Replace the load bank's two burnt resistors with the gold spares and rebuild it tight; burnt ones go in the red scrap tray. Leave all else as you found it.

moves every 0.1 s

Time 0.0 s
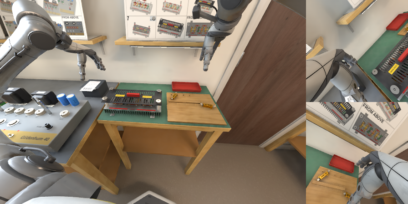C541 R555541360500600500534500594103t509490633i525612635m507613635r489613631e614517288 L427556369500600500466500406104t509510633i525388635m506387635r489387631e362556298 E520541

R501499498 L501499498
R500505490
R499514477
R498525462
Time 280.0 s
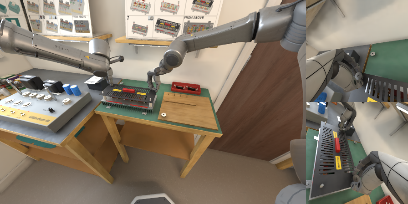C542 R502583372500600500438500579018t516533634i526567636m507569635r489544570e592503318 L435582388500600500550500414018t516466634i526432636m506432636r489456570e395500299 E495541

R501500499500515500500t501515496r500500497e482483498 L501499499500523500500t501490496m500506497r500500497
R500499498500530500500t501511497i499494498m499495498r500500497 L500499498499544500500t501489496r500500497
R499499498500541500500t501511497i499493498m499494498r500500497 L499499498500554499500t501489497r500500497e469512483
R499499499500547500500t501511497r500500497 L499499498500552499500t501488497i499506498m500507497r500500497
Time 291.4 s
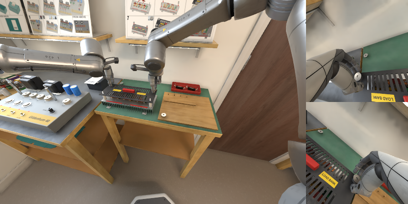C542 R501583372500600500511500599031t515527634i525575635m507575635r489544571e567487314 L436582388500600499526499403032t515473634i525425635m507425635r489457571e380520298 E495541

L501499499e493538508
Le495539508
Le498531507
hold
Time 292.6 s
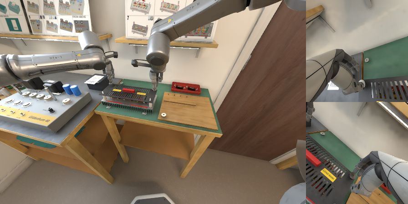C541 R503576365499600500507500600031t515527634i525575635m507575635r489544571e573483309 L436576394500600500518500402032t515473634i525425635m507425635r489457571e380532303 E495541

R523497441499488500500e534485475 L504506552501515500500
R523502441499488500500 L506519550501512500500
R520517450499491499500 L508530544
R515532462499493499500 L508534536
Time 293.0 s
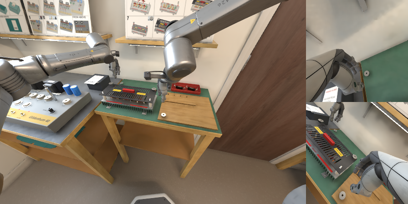C541 R512577343499600501491499600031t515527634i525575635m507575635r489544571e585478300 L438582415500600499501499400032t515473634i525425635m507425635r489457571e391538313 E495541

R508537478 L506533525
R502531491 L503525516
R500517497e490507512 L501514507
R500505498e495502504
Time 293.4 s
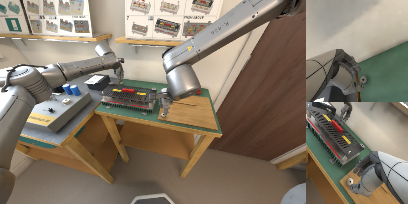C542 R514590337500600500488500599031t515527634i525575635m507575635r489544571e582481305 L440593422500600499502499400032t515473634i525425635m507425635r489457571e399545317 E495541

hold
hold
hold
R500500500
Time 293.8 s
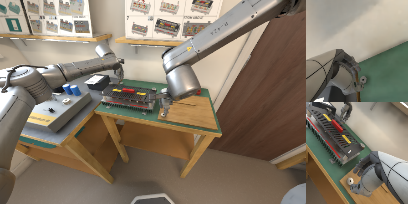C541 R514590337500600500488500599031t515527634i525575635m507575635r489544571e582481305 L440593423500600500502500400032t515473634i525425635m507425635r489457571e398545317 E495541

R500500500 L500500499
R500500500
L500499499
L500499499
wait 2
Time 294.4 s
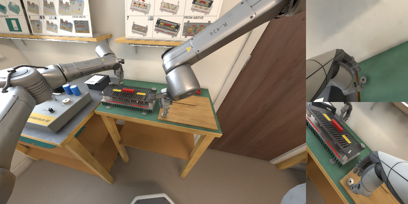C542 R514590338500600500488500599031t515527634i525575635m507575635r489544571e581481305 L439593423500600500502500400032t515473634i525425635m507425635r489457571e398545317 E495541

R501509499 L500508498
R501518499 L499517498
R500521499 L499521499e501511501
R500518499t500501500i500499500m500499500 L500518499t500498500i500501500m500502500e503508502
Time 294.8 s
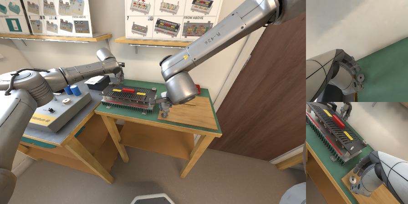C541 R514595338500600500488500599031t515527634i525575635m507575635r489544571e579484309 L439598423500600500502500400032t515473634i525425635m507425635r489457571e398548317 E495541

R500513498t501504500i500496500m500496500 L501512498500501500500t501495500i500505500m500505500
R501509498i500496500m500496500 L501508498m500505500
R500502499t501504500i500495500m500496500 L500501499t501496500i500505500m500505500
Rt501503500i500495500m500496500 Lt501496500i500505500m500505500
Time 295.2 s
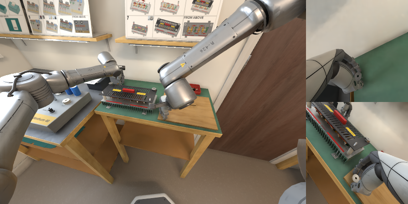C542 R514600338500600500488500599024t515531634i525571635m507571635r489544571e578487311 L439602423500600500501500400023t515469634i525430635m507430635r489457571e398549317 E495541

Rt500503500i500495500m500496500 Lt500501500i500505500m500501500
Rt500499500i501500500m500498500 Lt500497499i500501499m500502499
Rt500506498i500498499m500498499r500500499 Lt501490497i499503498m500504498r500500498
Rt501513496i499495498m500496498r500500497 Lt502482495i499505498m500507497r500500497
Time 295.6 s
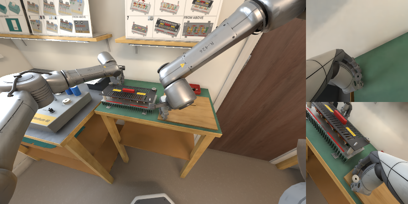C541 R514600338500600500488500599020t515531634i526568635m507568635r489544571e577487312 L439602423500600500501500400020t515468634i526432635m507432635r489457571e398550317 E495541

Rt501515496i499493498m500495498 Lt502482495i499507498m500507497r500500497
Rt501513497m500494498r500500497 Lt501484495i499508498r500500497
Rt501513497i499493498r500500497 Lt501485496m499508497r500500497
R501499498t501513496m500493497r500500497 Lt501485496r500500497
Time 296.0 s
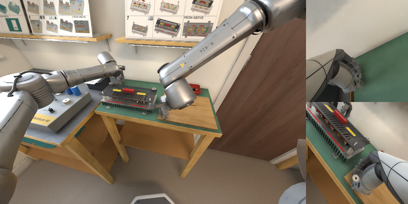C541 R514600338500600500488500599018t516534634i526567635m507568635r489544567e577487312 L439602423500600500501500400018t516466634i526432635m507432635r489456566e398550317 E495541

Rt501513496r500500497 Lt501485496r500499497
Rt501514496i498492498r500501497 Lt501485495r500499497
Rt501514496r500501497 Lt501485495m500507497r500499497
Rt501514495r500501497 Lt501485495r500499497
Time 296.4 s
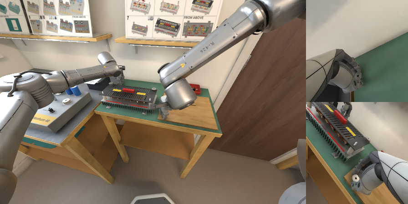C541 R514600337500600500488500599017t516534634i526567635m507568635r489545563e578487312 L439602423500600500501500400018t516466634i526432635m506433635r489455563e398550317 E495541

R500498499t501515495 Lt501485495
R500497499t501515495r499501498 L501498499t501485495r500499499
R500487499t501514496 L501489498t501485496r500499499
R500472499t501514496r500501499e510484483 L500474497t501485496
